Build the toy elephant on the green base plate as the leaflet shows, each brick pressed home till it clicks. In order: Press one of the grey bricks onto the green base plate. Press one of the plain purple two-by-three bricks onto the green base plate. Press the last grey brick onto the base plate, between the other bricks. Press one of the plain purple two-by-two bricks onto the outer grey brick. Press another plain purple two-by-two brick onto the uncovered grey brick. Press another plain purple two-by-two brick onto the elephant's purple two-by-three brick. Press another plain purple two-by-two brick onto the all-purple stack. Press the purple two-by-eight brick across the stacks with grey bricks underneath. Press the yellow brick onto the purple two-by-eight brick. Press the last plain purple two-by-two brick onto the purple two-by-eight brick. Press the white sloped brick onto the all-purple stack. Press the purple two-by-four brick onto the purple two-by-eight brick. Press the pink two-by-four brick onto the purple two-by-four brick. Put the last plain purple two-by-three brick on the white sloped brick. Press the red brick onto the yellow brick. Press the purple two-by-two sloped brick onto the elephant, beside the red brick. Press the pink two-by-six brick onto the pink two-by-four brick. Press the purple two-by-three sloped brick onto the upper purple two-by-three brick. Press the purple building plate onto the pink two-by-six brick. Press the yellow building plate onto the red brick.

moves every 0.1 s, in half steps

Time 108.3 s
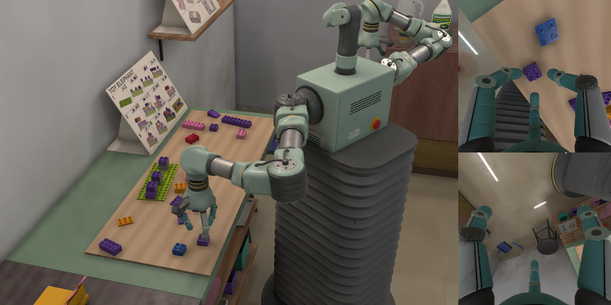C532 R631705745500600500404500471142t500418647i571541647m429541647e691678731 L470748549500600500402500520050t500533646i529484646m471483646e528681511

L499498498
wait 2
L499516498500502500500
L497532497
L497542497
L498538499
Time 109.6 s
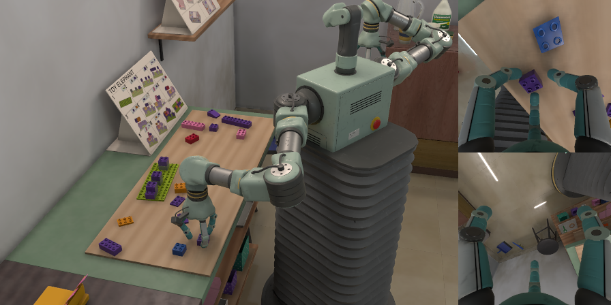C532 R631705745500600500404500471142t500418647i571541647m429541647e691678731 L470756549500600500402500520050t500533646i529484646m471483646e527684511

Lt500489500i490505500m510506500
Lt500489500i490505500m510506500
Lt500490500i490505500m509505500
Lt500500499i497502498m503501498
Lt500497497i490505494m510505494
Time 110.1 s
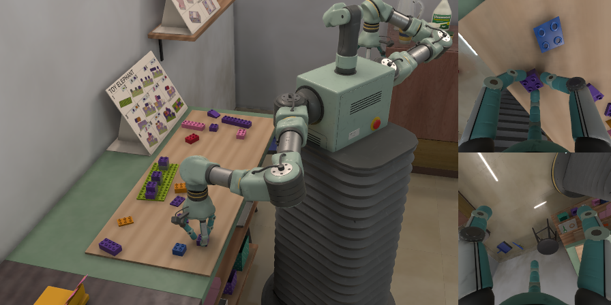C532 R631705745500600500404500471142t500418647i571541647m429541647e691678731 L470756549500600500402500520030t500519646i522488648m478489648e527684511

Lt500493495i483508490m517508490
Lt500491495i482508491m518508491
Lt500493497
hold
hold
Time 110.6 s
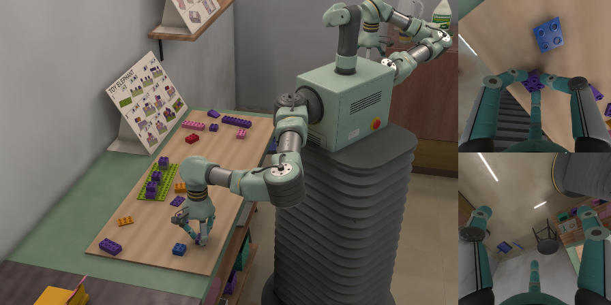C532 R631705745500600500404500471142t500418647i571541647m429541647e691678731 L470756549500600500402500520026t500518643i521491645m479491645e527684511

hold
L500484500t500487494i475511486m525511486e504500499
L497466505t500483491i470513481m530514481
L481452527i469514480m531514480
L460448556
L438450585499498498500t500484491e390490525
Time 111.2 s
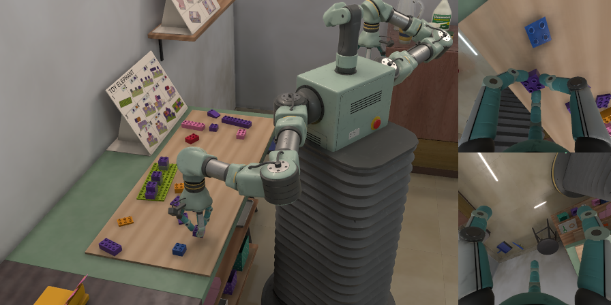C532 R631705745500600500404500471142t500418647i571541647m429541647e692678730 L467750553500600500402500521025t500517643i521492645m479492645e522682512

L423454607i469513480m531513480e363498539
L412460618499496498500e349502554
L412464623501496498500e349500568
L412468623501496498500e355498581
L413472622501496498500e364498591
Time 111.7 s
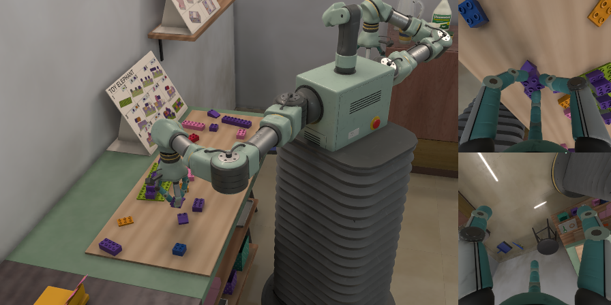C532 R631705745500600500404500471142t500418647i571541647m429541647e692678730 L448741579502600500402502518025t500517643i521492645m480492645e490682524

L412478623499496498500e372500601
L413484622499496498500
L421490611
L433498595499498498500
L452508569500498500500
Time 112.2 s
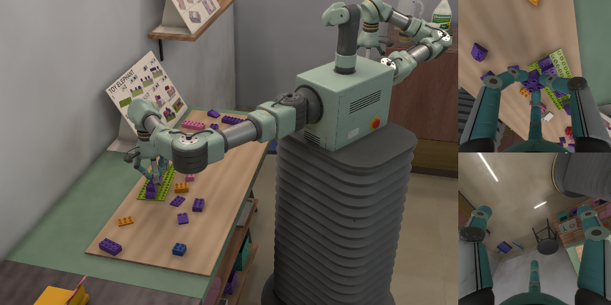C532 R631705745500600500404500471142t500418647i571541647m429541647e692678730 L430738603504600499401504516025t500517643i521492645m480492645e466681547

L468516545
L484518522
L493516506
L500510500i469512480m531512480
hold
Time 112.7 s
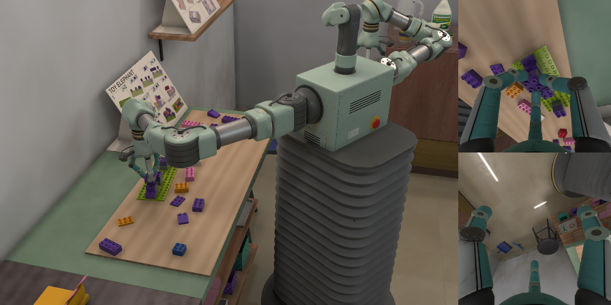C532 R631705745500600500404500471142t500418647i571541647m429541647e692678730 L424742611504600499401504515025t500517643i521492645m480491645e461682553

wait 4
L504496499
hold
hold
Lt500485492i468511480m532512480
hold
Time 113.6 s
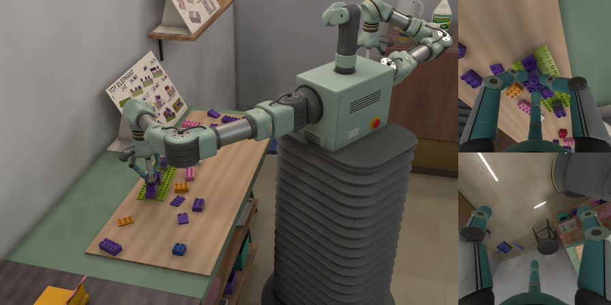C532 R631705745500600500404500471142t500418647i571541647m429541647e692678730 L425742611504600499401504515025t500517643i521491645m480491645e461682553

hold
L501504498499498496500
L501510498500498492500
L502514499
L500512500
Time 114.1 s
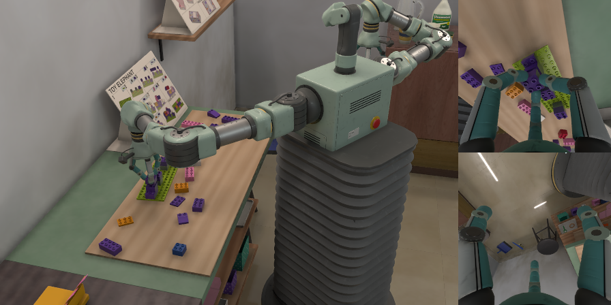C532 R631705745500600500404500471142t500418647i571541647m429541647e692678730 L425744611507600499401507514025t500516643i520491645m480491645e461682554

L501506498
L503502495
L501500496t500486492m533511479
L498500499
L498502501
